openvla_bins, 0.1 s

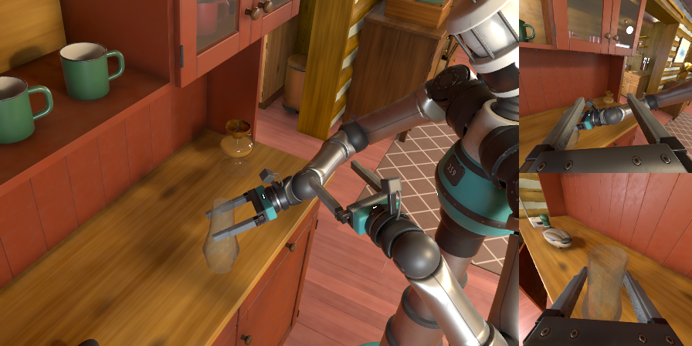R -102 118 1132, -92 40 -3, -29 -59 75, 65. L 142 5 925, -42 -52 74, 90 -34 27, 80. Camera 949, 8 -79 -61

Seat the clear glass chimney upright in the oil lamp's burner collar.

130 113 135 129 129 129 187 128 128 128 128 128 128 255
